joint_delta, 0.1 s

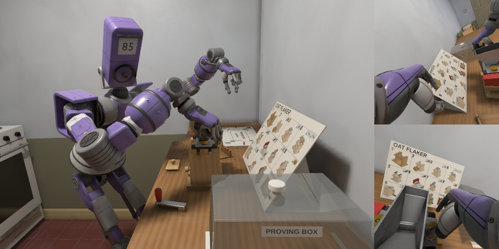R joints 107 26 -56 107 59 -91 60, 541 5 180, -5 23 -97, 98 21 0, 34, tips 25 12 125, 15 78 125, 6 43 74, -10 40 66. L joints 147 80 -79 103 102 -77 2, 487 338 318, 18 -8 -98, -89 41 -20, 20, tips 15 -22 124, 16 -71 126, 6 -43 74, -10 -40 66. Torso joints 372. Base. Camera 911 -658 437, -55 79 -25, 83 56 -6

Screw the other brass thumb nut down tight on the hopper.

R500501501497500501497484t494508499i500500500m500500500r500500499 L500499500500499500501499t499500500i500500500m500500500r500500500 B500500500
